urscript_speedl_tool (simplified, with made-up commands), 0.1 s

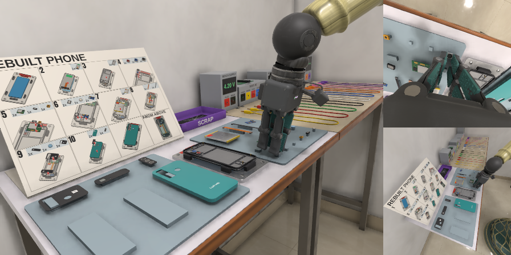R 167 224 572, -14 98 15, -70 1 -71, 12. Camera 1140, -2 29 96, 100 7 0

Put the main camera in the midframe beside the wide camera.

speedl(in_tool([-0.014, -0.004, -0.058, 0.00, 0.00, 0.00]), a=5)
rq_move(232)
